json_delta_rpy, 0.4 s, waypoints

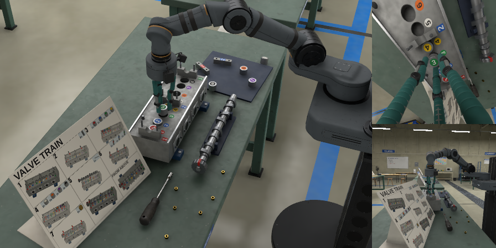R 640 201 144, 0 0 -100, -97 -25 0, 30. Base. Camera 61 1521 1320, 26 -70 -66, -94 -35 1

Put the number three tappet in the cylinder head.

{"arm": {"position": {"x": -0.3, "y": -0.3, "z": -20.2}, "rotation": {"roll": 0.3, "pitch": -0.4, "yaw": 0.0}, "grip": 0.18}}
